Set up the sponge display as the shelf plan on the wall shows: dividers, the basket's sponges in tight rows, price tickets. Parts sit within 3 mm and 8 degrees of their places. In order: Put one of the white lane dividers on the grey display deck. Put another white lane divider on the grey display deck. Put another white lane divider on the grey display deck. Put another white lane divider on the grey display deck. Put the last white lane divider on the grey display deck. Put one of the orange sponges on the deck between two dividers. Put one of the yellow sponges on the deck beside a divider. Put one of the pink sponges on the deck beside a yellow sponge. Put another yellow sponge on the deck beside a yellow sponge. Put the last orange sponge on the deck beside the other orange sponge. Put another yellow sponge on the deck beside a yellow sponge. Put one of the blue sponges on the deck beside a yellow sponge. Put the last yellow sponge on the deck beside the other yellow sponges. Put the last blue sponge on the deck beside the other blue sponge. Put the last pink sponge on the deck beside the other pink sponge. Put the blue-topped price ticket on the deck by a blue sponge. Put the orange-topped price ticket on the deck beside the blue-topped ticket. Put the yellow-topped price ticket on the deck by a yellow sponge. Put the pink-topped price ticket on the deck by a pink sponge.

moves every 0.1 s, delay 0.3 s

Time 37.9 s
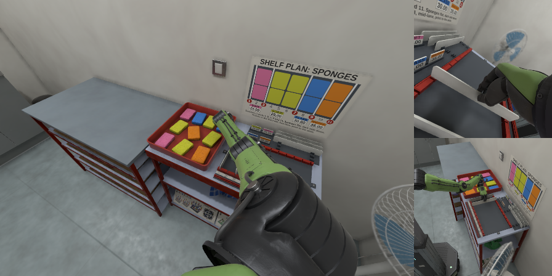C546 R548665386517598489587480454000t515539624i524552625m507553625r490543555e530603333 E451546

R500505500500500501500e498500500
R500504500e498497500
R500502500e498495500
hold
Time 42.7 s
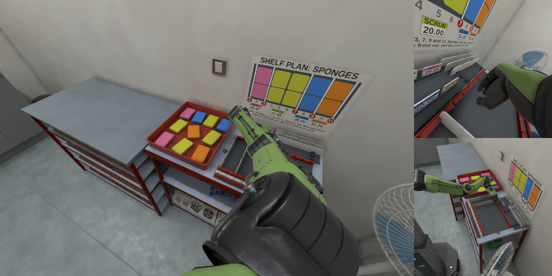C546 R571656397525597498594476475013t515533624i524561626m507560625r490540566e546599331 E451546

R534498513503483492500
R533498512503483493500
R531499511503484493500
R529500510503483493500
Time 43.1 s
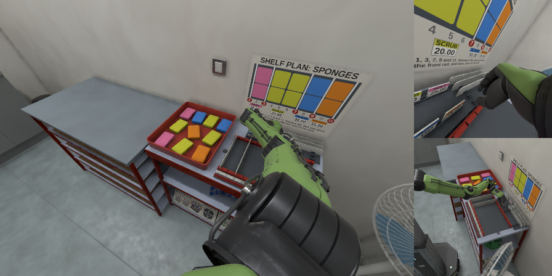C546 R589653406535593512594465499013t515533624i524561626m507560625r490540566e557597328 E451546

R527500508502482494500
R525500506501482495500
R523501504500483495500
R520502502499482496500
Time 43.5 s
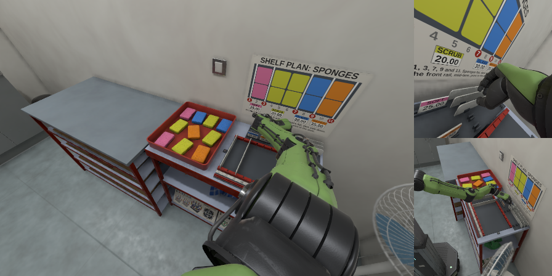C546 R603653411539589525587456520013t515533624i524561626m507560625r490540566e566595324 E451546

R518503501498482497500
R517504499496482499500
R517505496495483500500
R516505493494483501500
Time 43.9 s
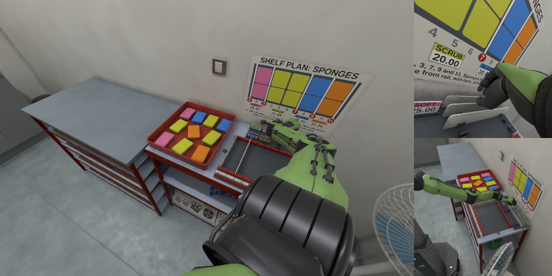C546 R613653413537586535576450542013t515533624i524561626m507560625r490540566e575590320 E451546

R516505490493483502500
R517504487491484502500
R517505485490485503500
R515506486491488503500
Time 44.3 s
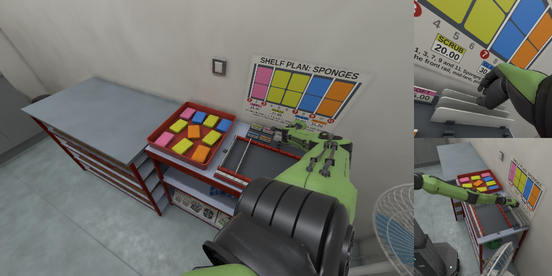C546 R620655412529588537562453563013t515533624i524561626m507561625r490540566e581584317 E451546

R512507487493491503500
R507507491496494502500
R503507496
R500505499
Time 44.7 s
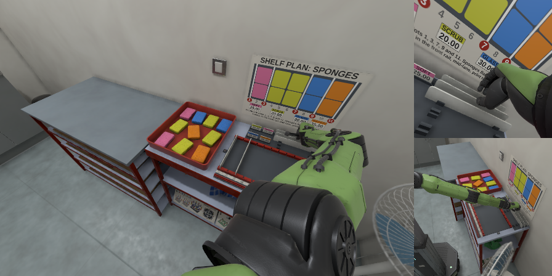C546 R626658406518594531548465580013t515533624i524561626m507561625r490540566e585580315 E451546

R499504499500500500500
hold
hold
hold
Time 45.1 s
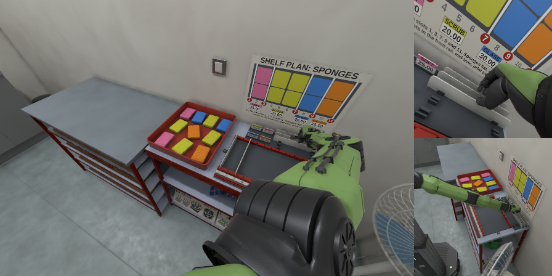C546 R628661404514595528544468584013t515533624i524561626m507561625r490540566e584583314 E451546

hold
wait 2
R499499500
hold
hold
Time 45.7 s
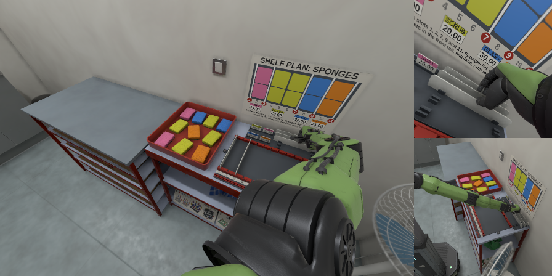C546 R628661403514595528544468584013t515533624i524561626m507561625r490540566e584583314 E451546

hold
R501503500501500500500
R502507501
R501512500502500500500
R499514500501500499500
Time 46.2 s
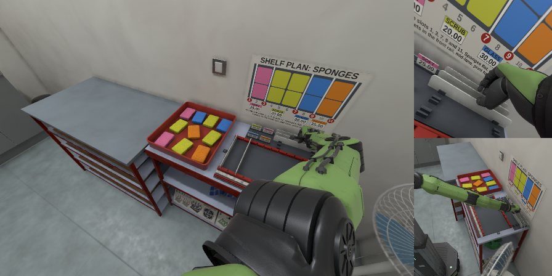C546 R627661404514595528544468584013t515533624i524561626m507561625r490540566e584583314 E451546

R498513499
R498510498500500499500
R499507497
R500504498
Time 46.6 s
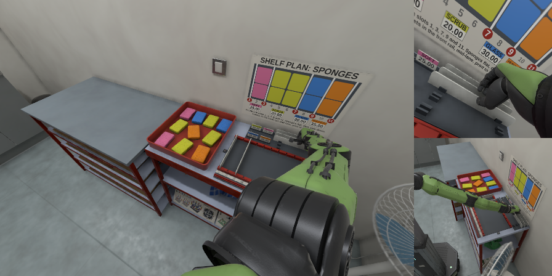C546 R628665404515594530544466583013t515533624i524561626m507561625r490540566e580590315 E451546

hold
hold
hold
R499499500t500504500i500494499m500495500
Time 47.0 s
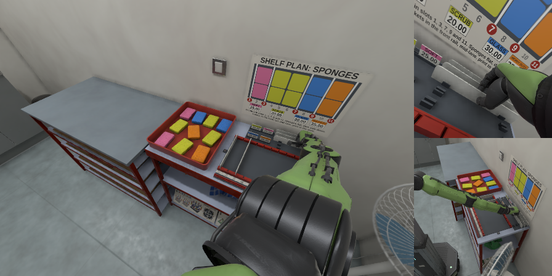C546 R627668403515594530543466583013t515533624i524561626m507561625r490540566e576594316 E451546

hold
Rt500504500i500494500m500495500
Rt499504500i500496500m500495500
Rt499504500i499501500m500494500
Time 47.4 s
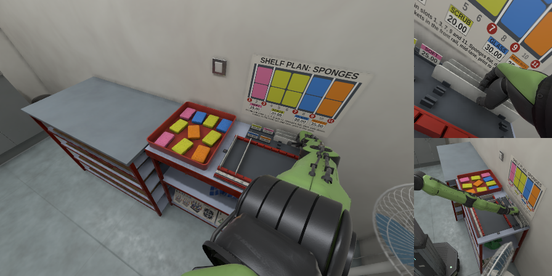C546 R627669403515594530543466583013t515533624i524561626m507560625r490540566e576594316 E451546

Rt500504500m500500499
R500499499
R500497500t501504498i500495499m499495497r500500499
R501491500499500501500t501508497i499492498m499490497r500500497
